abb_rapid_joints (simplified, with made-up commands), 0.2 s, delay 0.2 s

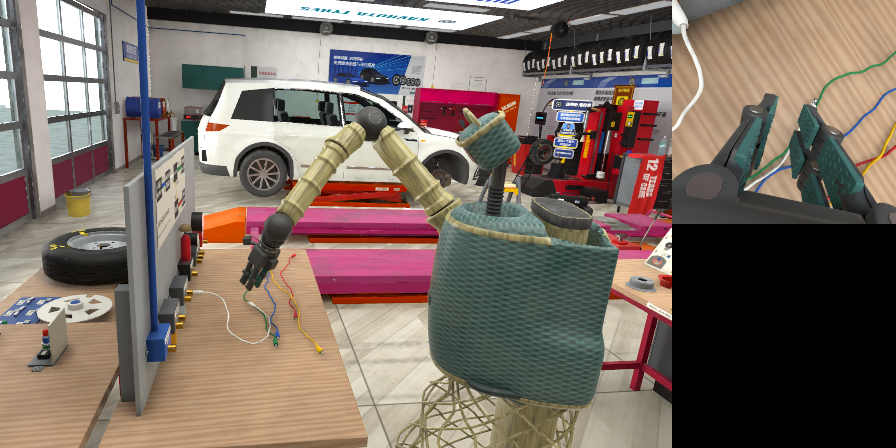R joints 139 9 35 109 101 49 108, 769 -55 127, 42 -23 -88, -48 -88 0, 25. Torso joints 515. Base. Camera 355 1367 725, 10 -96 -26, -99 -12 6
MoveAbsJ [138.9,8.9,34.6,108.7,100.8,49.3,108.2], v10, fine, tool0;
g_MoveTo 24.9;
Set_torso [515.4];
Set_base [0.0,0.0,0.0];

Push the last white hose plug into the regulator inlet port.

MoveAbsJ [137.8,6.0,31.5,111.2,102.3,51.0,123.4], v150, fine, tool0;
Set_base [0.1,0.0,0.0];
